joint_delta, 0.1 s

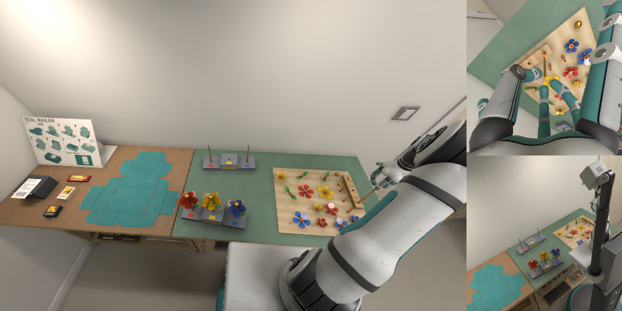R joints 48 38 89 0 53 -138, 463 -440 211, 0 0 -100, 0 100 0, 22, tips 0 -19 147, 111 -36 131, 11 15 147, -11 15 147, -113 -37 129. Torso joints 802. Base. Camera 19 189 895, 64 4 -76, 7 -100 0

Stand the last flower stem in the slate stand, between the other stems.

R500505501500495500500t500500500i502499497m500500500r500499500l500500500
